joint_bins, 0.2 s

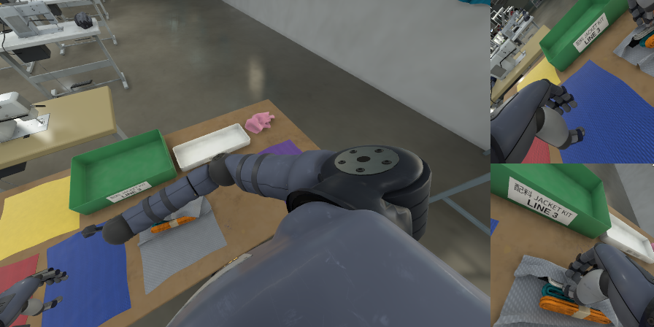R joints 53 -8 -91 72 22 -96 113, 477 106 55, -3 2 -100, 87 -50 -4, 11, tips 15 33 125, 21 60 125, 4 60 126, -12 59 122, -28 62 109. L joints 20 87 -59 111 50 -17 27, 423 393 103, 5 -2 -100, -94 34 -5, 36, tips 15 -21 124, 21 -72 125, 4 -72 125, -12 -73 121, -27 -75 109. Torso joints 800. Base. Head -40 56. Camera 105 -45 700, 43 -36 -83, -64 -77 0

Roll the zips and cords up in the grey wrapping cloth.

128 128 127 128 127 127 128 10 128 131 128 128 126 128 128 126 128 128 126 128 128 126 128 128 128 128 128 128 128 128 95 128 128 128 128 128 128 128 128 128 128 128 128 128 128 128 128 128 128 128 128 128
